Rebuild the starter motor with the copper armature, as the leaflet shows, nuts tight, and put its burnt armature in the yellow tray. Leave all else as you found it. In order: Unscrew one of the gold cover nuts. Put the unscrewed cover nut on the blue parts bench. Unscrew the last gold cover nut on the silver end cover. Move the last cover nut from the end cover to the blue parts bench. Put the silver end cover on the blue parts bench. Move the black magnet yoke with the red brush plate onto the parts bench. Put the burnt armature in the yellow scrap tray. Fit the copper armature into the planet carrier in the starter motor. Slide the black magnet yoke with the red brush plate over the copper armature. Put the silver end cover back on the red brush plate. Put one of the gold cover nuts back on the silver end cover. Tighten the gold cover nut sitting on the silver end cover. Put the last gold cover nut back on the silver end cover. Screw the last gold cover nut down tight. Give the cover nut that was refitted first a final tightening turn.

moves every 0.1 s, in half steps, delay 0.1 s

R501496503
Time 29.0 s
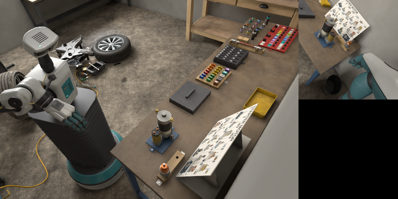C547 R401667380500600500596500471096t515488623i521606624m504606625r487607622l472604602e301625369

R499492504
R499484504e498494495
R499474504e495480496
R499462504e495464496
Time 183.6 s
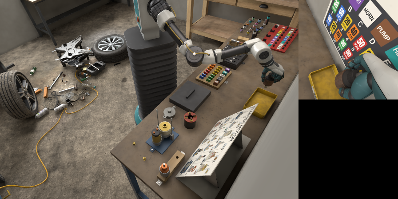C547 R648698453500600501599500489041t516517625i523573626m506573625r490543556l478542551e547662476

R496514482
hold
hold
hold
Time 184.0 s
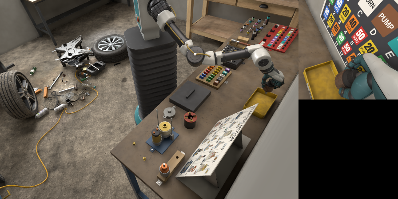C547 R648702449500600500599500489041t516517624i523573626m506573625r490543556l478542551e548662477

hold
hold
R495504496487500502500t502536489i499482496m500481493
R491518489474500502500t502533490i499483496m500482493
R488530485467500503500t501531491i499484496m499483494
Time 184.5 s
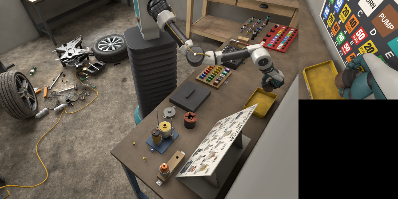C547 R648703449500600497599500489041t516517625i523573626m507573625r490543556l478542551e548663477

R487532483465500503500t501529492i498485496m499484494
R487534483465500505500t501528493i498486497m499485495
R487536483466500505500i498487497
R489544488472498503500t501527493
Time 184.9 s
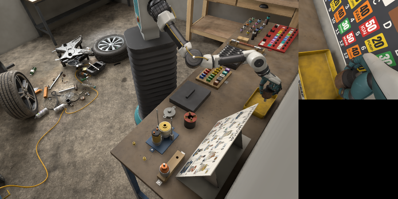C547 R646711444497596472599500489041t515517624i524573626m507573625r490543556l478542551e546670481

R492552493478498501500m500486495
R494550498
R497540503t501526494
R497524508i498488497
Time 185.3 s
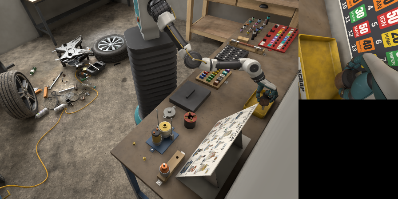C547 R645723441495591458599500489041t516517624i524573626m507573625r490543556l478542551e546676487

R497514514
R499510521
R498512529
R498518531496500501500
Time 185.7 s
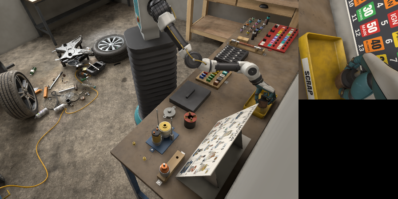C547 R645728443496591458599500489041t516516624i524573626m507573625r490543556l478542551e547678490

R500518525489500502500
R500514523480500504500
R500502519472500503500
R497498514480500502500
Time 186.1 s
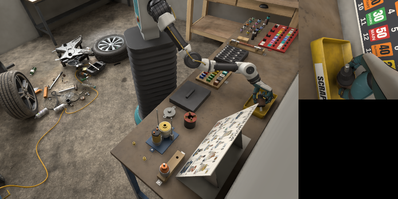C547 R646733448495587451599500490042t516516624i523573626m507573625r490543556l478542551e548682496

hold
hold
hold
R497498501t500514498i500494499m499494498
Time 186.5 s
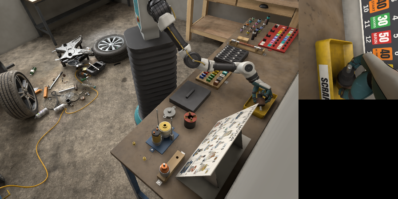C547 R646733449494582443599500490042t516516624i523573625m507573625r490543556l478542551e548684499

Rt501500500i500500501m500499500
Rt500498500i500502500m500502500
Rt500496500i499504500m500504500
Rt499492499i500511499m500510500r500499502l500499501
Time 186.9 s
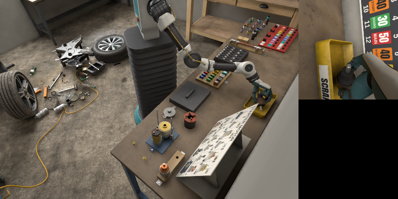C547 R646733449494582443599500490045t516514625i523574626m507574625r490543556l478542551e548684499

Rt499491499i500514499m500512500r501497503l501497503
Rt499495500i501509500m499508501r500498506l500499504
Rt500499500i500502500r500499504l500499503
Rt500502500l500501504
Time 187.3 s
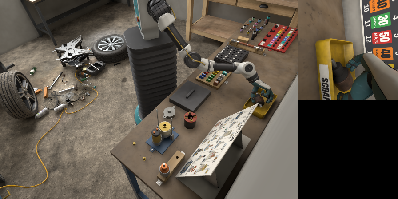C547 R646733449494582443599500490066t515505624i523588625m507586625r490540559l478540554e548684499

R497494501t500502500r500500502l501499504
Rr500500502l501499504
R497494501r500500502
R497484503r500500502
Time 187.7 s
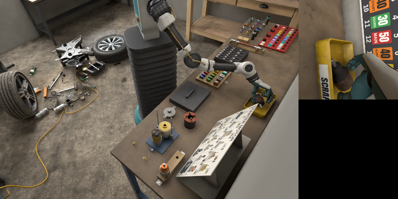C547 R646733449494582443599500489064t515507624i523586625m506586626r490540563l479539558e548684499

R497464503r500500502
R498452499510500497500r500500502
R498454495529502495500
R496460492546500495500
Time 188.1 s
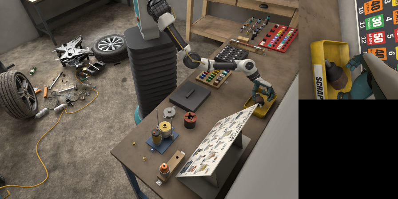C547 R646727449495584445599500490064t515507624i523586625m506586626r490540565l479539560e546683496

R496460492559500495500
R501452498561500494500
R506440508558502492500
R515428524542504494500
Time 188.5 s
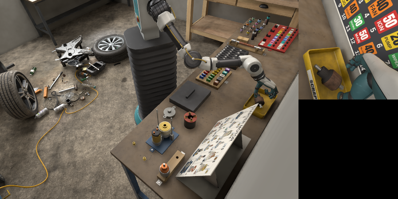C547 R646720449498598480599500489064t515507624i523586625m506586626r490540566l479539560e546673484

R525416543522506497500
R532410555506506500500
R533410558500506500500
R531412557500508500500
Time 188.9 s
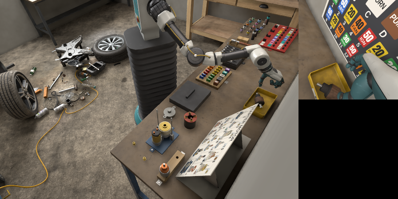C547 R651704457500600500599500486064t515507624i523586625m506586626r490540566l479539560e550666482

R532410553500508500500
R534408554500506500500
R532410555500506500500
R532410555500508500500
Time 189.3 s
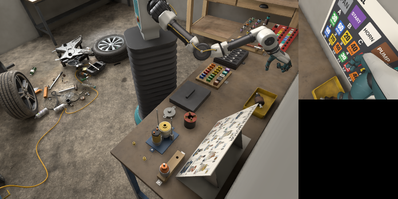C547 R659685468500600500598500480064t515507624i523586625m506586626r490540566l479539560e561664491

R532410555500508500500
R527418550500506500500
R522432541500504500500
R514454528
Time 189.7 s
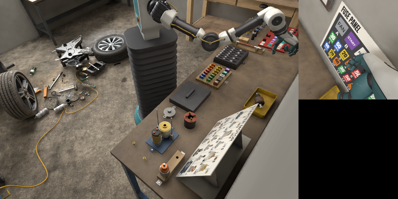C547 R666668479500600500597500475064t515507624i523586625m506586626r490540566l479539560e574656504

R504478512498502499500
hold
R496496501500500500500
hold
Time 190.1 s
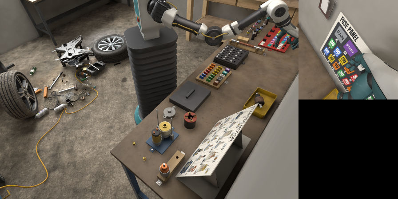C547 R668662483500600500596500474064t515507624i523586625m506586626r490540566l479539560e577652508

B499499500
B496498498
B493496495
B489493491
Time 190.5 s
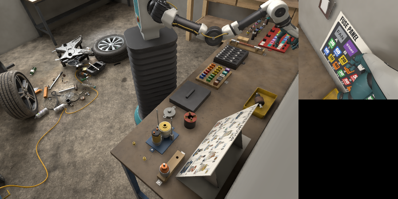C547 R668662482500600500596500474064t515507624i523586625m506586626r490540566l479539560e577652508

B484490489
B480488486
B477486484
B474485482
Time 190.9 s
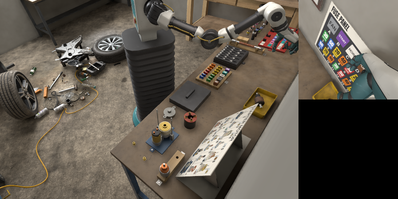C547 R659662470500600500596500471064t515507624i523586625m506586626r490540566l479539560e569652499

B471483480
B468481477
B466479476
B463478475
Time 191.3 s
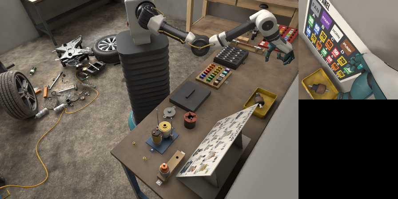C547 R639662447500600500593500464064t515507624i523586625m506586626r490540566l479539560e548652479

B461477473
B459476471
B458475470
B457475470
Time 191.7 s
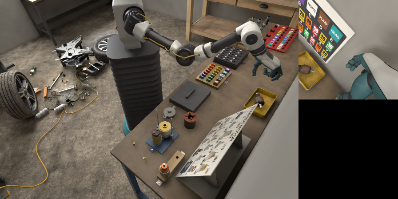C547 R616662424500600500590500457064t515507624i523586625m506586626r490540566l479539560e531652465

B456475470
B456475470
B456474469
B458475470
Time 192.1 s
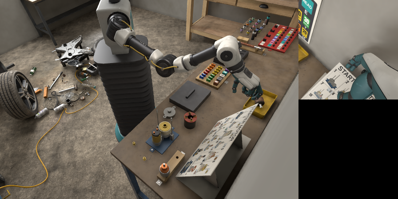C547 R585662398500600500586500449064t515507624i523586625m506586626r490540566l479539560e505652447

B458475471
B460477472
B461477473
B464479475
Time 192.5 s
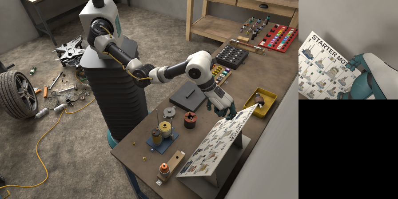C547 R553662375500600500581500441064t515507624i523586625m506586626r490540566l479539560e477652431

B466480476
B468481478
B471482480
B475485482
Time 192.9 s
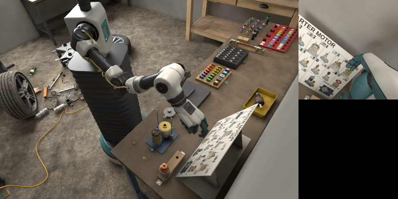C547 R525662358500600500576500435064t515507624i523586625m506586626r490540566l479539560e454652420

B478487484
B481489487
B485491490
B489493492
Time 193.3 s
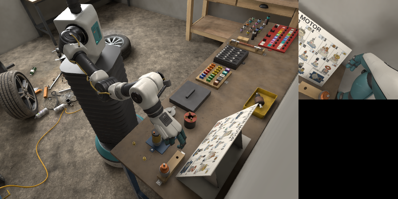C547 R505662348500600500573500432064t515507624i523586625m506586626r490540566l479539560e438652413

B493496495
hold
hold
hold
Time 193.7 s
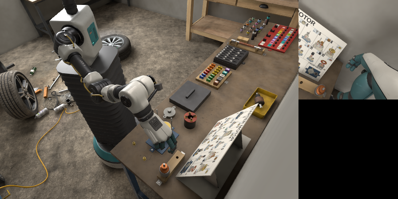C547 R499662345500600500572500431064t515507624i523586625m506586626r490540566l479539560e432652412

hold
hold
hold
R495496502
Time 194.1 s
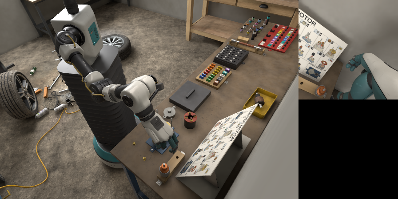C547 R500662346500600500572500431064t515507624i523586625m506586626r490540566l479539560e432652412

hold
hold
R499520504
R497542503
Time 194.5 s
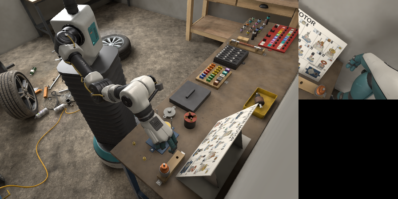C547 R499662345500600500572500431064t515507624i523586625m506586626r490540566l479539560e432652412

R494556504
R494556504
R494558504
R497556503
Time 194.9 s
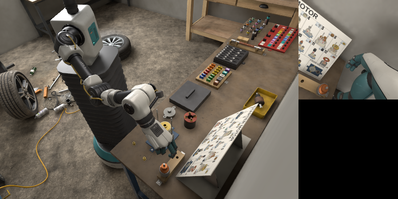C547 R499673346500600500572500431064t515507624i523586625m506586626r490540566l479539560e428659412

R497556503
R496556505
R496556505
R496556505
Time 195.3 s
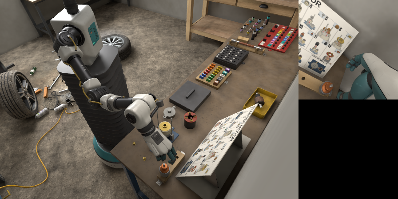C547 R498686346500600500572500431064t515507624i523586625m506586626r490540566l479539560e424665413

R496556505
R496558505
R497558503
R497556503
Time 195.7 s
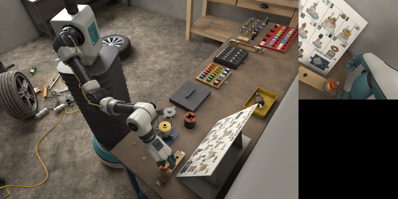C547 R498699346500600500572500431064t515507624i523586625m506586626r490540566l479539560e422670414

R497556503
R497556503
R499556504
R499556504
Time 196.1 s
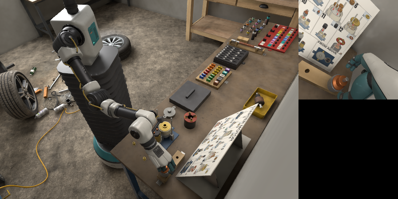C547 R498712346500600500572500431064t515507624i523586625m506586626r490540566l479539560e421673417

R499552504
R497546503
R497526503
hold
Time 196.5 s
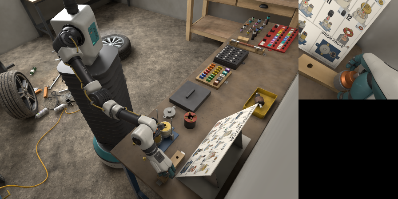C547 R498725346500600500572500431064t515507624i523586625m506586626r490540566l479539560e422675419

hold
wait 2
R499496502t500506500i500495500m500495499
hold
Rt500506500i500495500m500495500
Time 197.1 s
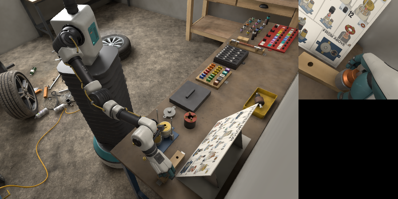C547 R498726346500600500572500431061t515509624i523585625m506585626r490540566l479539560e422674419

Rt500505500i500495500m500495500
Ri500495500m500495500
Rt500504500i500495500m500495500
Rt500499500i500495500m500495500
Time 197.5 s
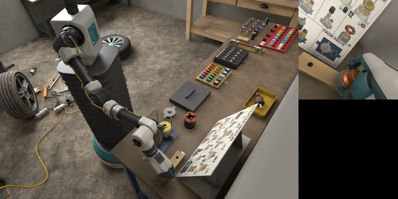C547 R498726346500600500572500431048t515515624i523578625m506578625r490540566l479539560e423674419

Ri500495500m500495500
Rt500501500i501500500m501500500
Rt501516498i500494499m500494498r500500499l500500499
Rt502531493i499487497m499487496r500500497l501500497
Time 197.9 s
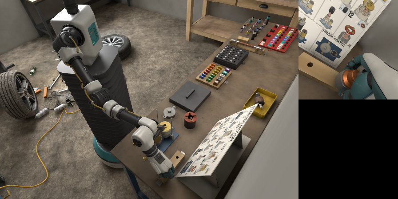C547 R498726346500600500572500431046t515514624i524574626m506575625r490540566l479539560e423674419

Rt503540488i498480495m499481493
Rt503538488r500500497l501501497
Rt503539487i497479494m500479493r500500497l501500497
Rl500500498
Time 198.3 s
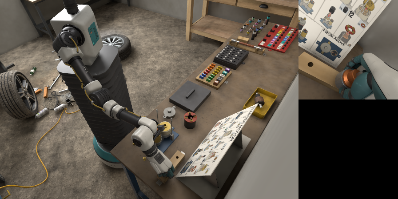C547 R498726346500600500572500431041t515518624i524573625m506574625r490540563l479539557e423674419

Rr500500497l500500498
hold
R497494503r500501497l500501498
R497488503
R497478503
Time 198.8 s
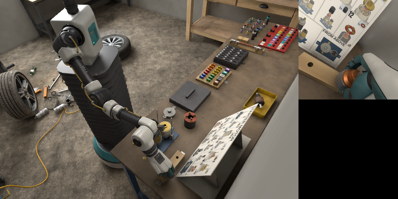C547 R498726346500600500572500431041t515518624i523573625m507574625r490540559l479540553e423674419

R499460504r500501499l500501499
R499444504
R499426504
R500418506500502500500t504539486r499501499l500501499
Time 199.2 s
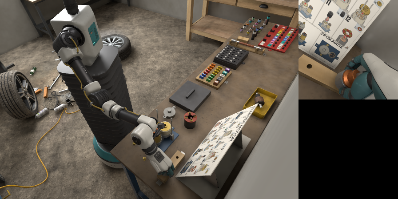C547 R498720346500600500572500431041t515518624i523573625m507574625r490541557l478541552e421675418

R500410523500508500500
R501412545500514500500
R502412562500522500500
R502412573500526500500
